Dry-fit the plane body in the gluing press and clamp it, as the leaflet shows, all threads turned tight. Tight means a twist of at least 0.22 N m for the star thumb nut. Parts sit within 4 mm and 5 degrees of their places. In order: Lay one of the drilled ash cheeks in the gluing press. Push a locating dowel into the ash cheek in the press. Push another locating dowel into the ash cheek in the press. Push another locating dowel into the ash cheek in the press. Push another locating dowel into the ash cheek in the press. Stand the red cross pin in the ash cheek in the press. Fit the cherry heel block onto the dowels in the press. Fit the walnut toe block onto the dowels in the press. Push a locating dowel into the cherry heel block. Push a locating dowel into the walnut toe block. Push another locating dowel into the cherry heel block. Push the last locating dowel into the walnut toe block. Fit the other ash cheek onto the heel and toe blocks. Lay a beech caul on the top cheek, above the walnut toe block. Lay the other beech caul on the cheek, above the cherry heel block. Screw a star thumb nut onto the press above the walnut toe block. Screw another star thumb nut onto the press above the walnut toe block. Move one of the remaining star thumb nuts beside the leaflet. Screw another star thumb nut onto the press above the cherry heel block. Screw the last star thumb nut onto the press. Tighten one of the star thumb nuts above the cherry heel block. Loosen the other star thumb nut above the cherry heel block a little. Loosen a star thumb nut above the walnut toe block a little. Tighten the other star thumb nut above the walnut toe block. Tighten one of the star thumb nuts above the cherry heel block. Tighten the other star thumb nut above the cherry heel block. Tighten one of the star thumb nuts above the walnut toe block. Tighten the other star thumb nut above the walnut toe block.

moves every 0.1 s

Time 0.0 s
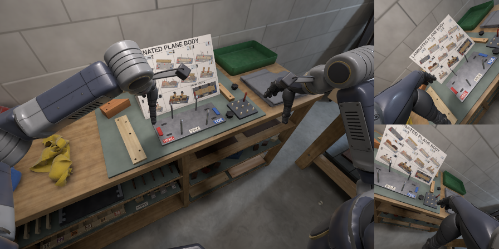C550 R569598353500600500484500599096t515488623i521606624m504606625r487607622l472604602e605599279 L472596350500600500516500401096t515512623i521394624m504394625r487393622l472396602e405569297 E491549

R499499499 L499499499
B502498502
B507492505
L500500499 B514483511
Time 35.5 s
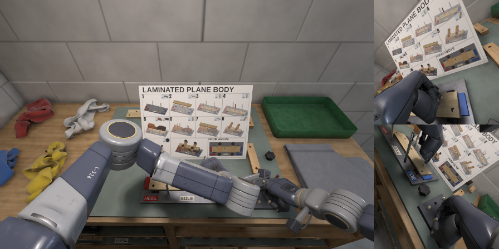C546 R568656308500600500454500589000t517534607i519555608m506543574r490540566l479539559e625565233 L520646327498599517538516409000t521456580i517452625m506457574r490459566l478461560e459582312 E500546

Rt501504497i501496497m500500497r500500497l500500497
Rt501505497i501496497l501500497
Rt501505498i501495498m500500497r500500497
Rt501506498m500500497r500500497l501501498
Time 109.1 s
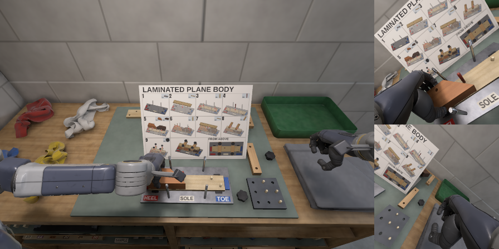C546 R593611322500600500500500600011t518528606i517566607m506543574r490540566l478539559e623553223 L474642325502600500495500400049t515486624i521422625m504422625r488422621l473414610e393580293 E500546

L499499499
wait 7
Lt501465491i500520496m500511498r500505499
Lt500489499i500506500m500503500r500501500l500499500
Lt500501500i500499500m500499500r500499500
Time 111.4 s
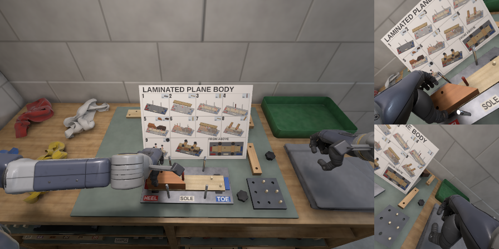C546 R593611322500600500500500600011t518528606i517566607m506543574r490540566l478539559e623553223 L473634326503600499495499400067t515494624i521412626m504412625r488412622l473410609e392577292 E500546

L483473512e485478490
L477471518e484474486
L473469521e483476482
L472469522e484477481
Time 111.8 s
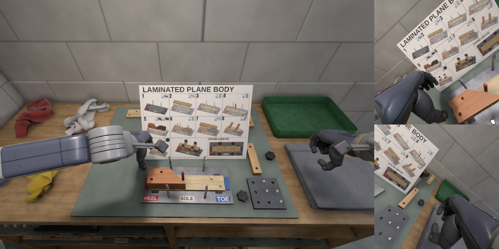C546 R593611322500600500500500600011t518528606i517566607m506543574r490540566l478539559e623553223 L464623333502600499495499400067t515494624i521412626m504412625r488412622l473411609e385567286 E500546

L474471520
L478474518
L483480514
L487486509
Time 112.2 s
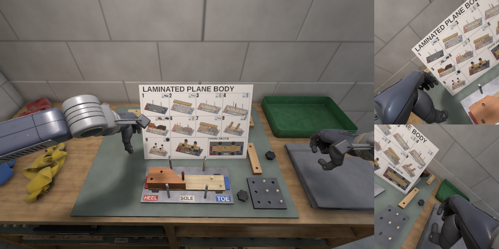C546 R593610322500600500500500600011t518528606i517566607m506543574r490540566l478539559e623552223 L455612341503600499495499400067t515494624i521412626m504412625r488412622l473411609e381560280 E500546

L493493504
L498497501
hold
hold
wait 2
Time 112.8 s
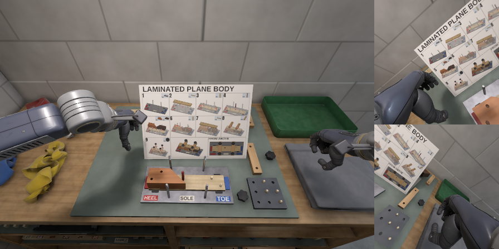C546 R593610322500600500500500600011t518528606i517566607m506543574r490540566l478539559e623552223 L453610342503600499495499400067t515494624i521412626m504412625r488412622l473411609e380559279 E500546

L499501498
hold
hold
hold
B501497496
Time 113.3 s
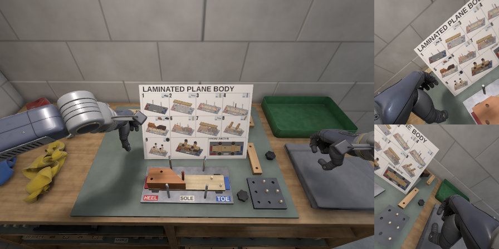C546 R593610322500600500500500600011t518528606i517566607m506543574r490540566l478539559e623552223 L453610342503600499495499400067t515494624i521412626m504412625r488412622l473411609e380559279 E500546

B502491485
B504481471
L504499500 B505472457
B506465446
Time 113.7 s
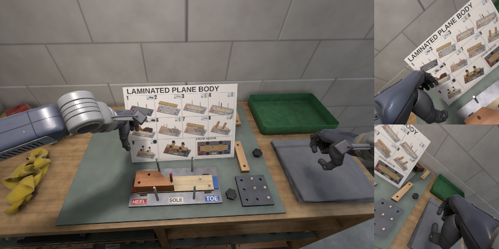C546 R594610322501600500500500600011t518528606i517566607m506543574r490540566l478539559e625552223 L454611342503600499495500400067t515494624i521412626m504412625r488412622l473411609e382559279 E500546

B507459436
B508455430
B508453428
B507454428
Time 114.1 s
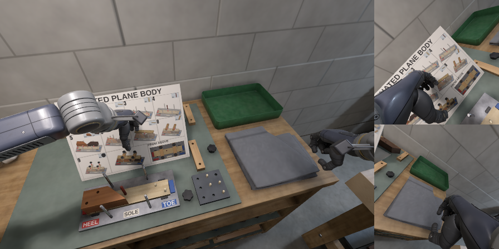C546 R593610322500600500500500600011t518528606i517566607m506543574r490540566l478539559e623552222 L453610342503600499495499400067t515494624i521412626m504412625r488412622l473411609e380559278 E500546

B507456431
B507460438
B506466447
B505474458
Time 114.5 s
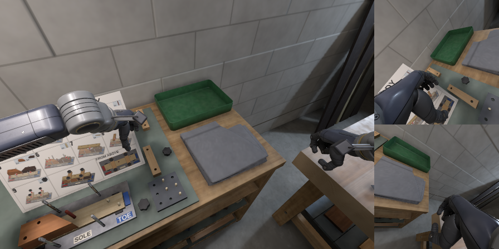C546 R592611322500600500500500600011t518528606i517566607m506543574r490540566l478539559e623552220 L453610342502600499495499400067t515494624i521412626m504412625r488412622l473411609e382559281 E500546

B504482472
B502491487
hold
hold
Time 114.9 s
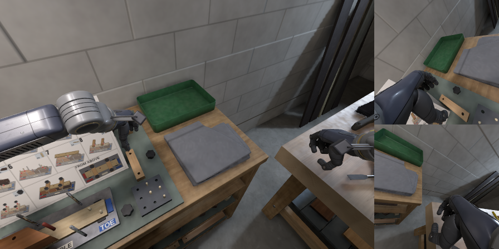C546 R592610322500600500500500600011t518528606i517566607m506543574r490540566l478539559e622552223 L452610342502600499495499400067t515494624i521412626m504412625r488412622l473411609e379559278 E500546

hold
hold
hold
L498503507500498503500t500504500i500496500m500497500r500496500l500496499
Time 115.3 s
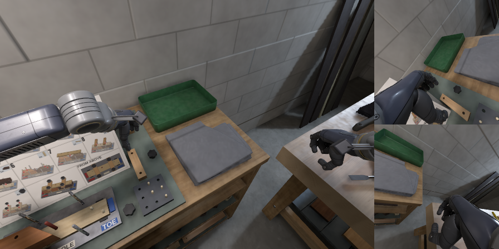C546 R593610322500600500500500600011t518528606i517566607m506543574r490540566l478539559e623552223 L453610342503600499495499400067t515494624i521412626m504412625r488412622l473411609e380559279 E500546

L492507515499496506500
L487512525498494510500t500503500m500497500
L483516532497492513500
L482517537498491515500e526494532
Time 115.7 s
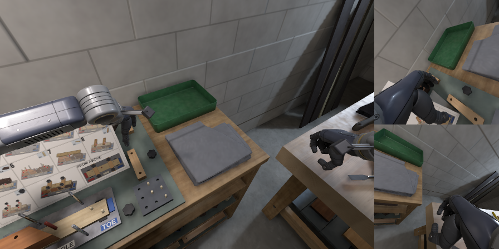C546 R593610322500600500500500600011t518528606i517566607m506543574r490540566l478539559e623552223 L448616353489599496504496400074t515498624i521409626m504409625r488409622l473409608e386558288 E500546

L482518540498490516500e530495533
L481519541498490516500e534500533
L480520540497490517500e535505530
L477520538498490516500e537509528
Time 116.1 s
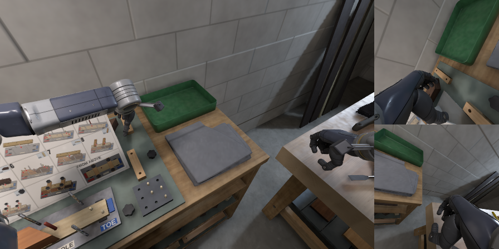C546 R593611322500600500500500600011t518528606i517566607m506543574r490540566l478539559e623552223 L438624370466593488521495402074t515498624i521409626m504409625r488409622l473409608e400558302 E500546

L474520536498491515500e536511524
L469520532498491514500
L464520528499492513500
L461519521499494511500
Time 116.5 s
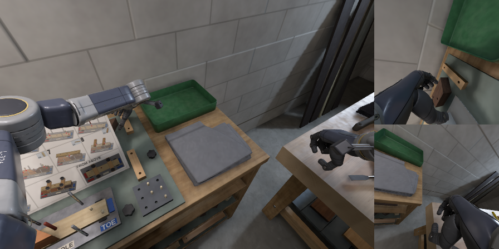C546 R593610322500600500500500600011t518528606i517566607m506543574r490540566l478539559e622552223 L425632385450584479535497406074t515498624i521409626m504409625r488409622l473409608e414564310 E500546

L460517515499495509500
L462514510500496506500
L468511506500498504500e504509500
L476508502500499503500e503506501
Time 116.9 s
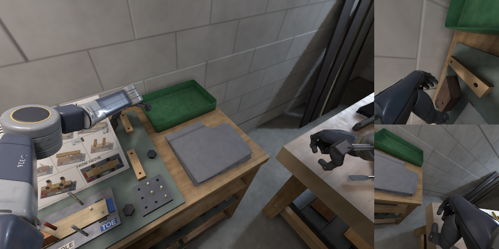C546 R593610322500600500500500600011t518528606i517566607m506543574r490540566l478539559e623552222 L409638390443578474541499409074t515498624i521409626m504409625r488409622l473409608e418570311 E500546

R499499499 L484505501500499502500e503505500
L491503500
L497501499
hold
